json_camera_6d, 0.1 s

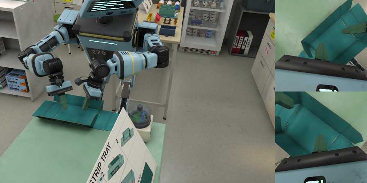R -357 77 1236, 22 96 19, -79 29 -53, 0. L -246 74 1178, -40 85 34, -41 -50 76, 0. Base. Camera 824, 6 -83 -56
{"right": {"position": [-0.357, 0.077, 1.236], "rotation": [0.568, 0.035, -0.822, -0.792, 0.294, -0.535], "gripper": 0.000}, "left": {"position": [-0.246, 0.074, 1.178], "rotation": [-0.820, -0.161, -0.549, -0.412, -0.499, 0.763], "gripper": 0.000}, "base": [0.000, 0.000, 0.000]}

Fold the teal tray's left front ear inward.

{"right": {"position": [-0.385, 0.051, 1.206], "rotation": [0.550, 0.032, -0.835, -0.805, 0.286, -0.519], "gripper": 0.000}, "left": {"position": [-0.261, 0.077, 1.199], "rotation": [-0.806, -0.153, -0.572, -0.433, -0.507, 0.745], "gripper": 0.000}, "base": [0.000, 0.000, 0.000]}
